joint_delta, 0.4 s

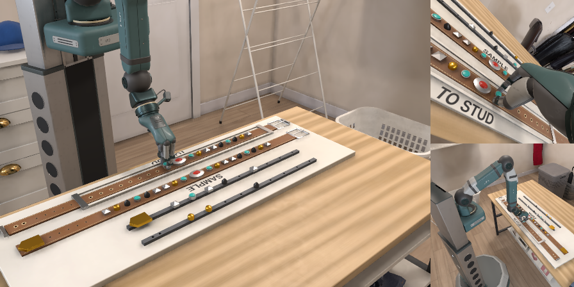R joints 24 57 126 -40 0, 473 -165 758, 1 -1 -100, 92 -40 1, 5, tips 15 32 125, 16 61 126, 7 44 68. Torso joints 682. Base. Camera 1165 -978 1382, -48 74 -47, 84 55 0

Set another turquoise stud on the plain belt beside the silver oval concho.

R501504496500499495t500504499i500495499m500500500
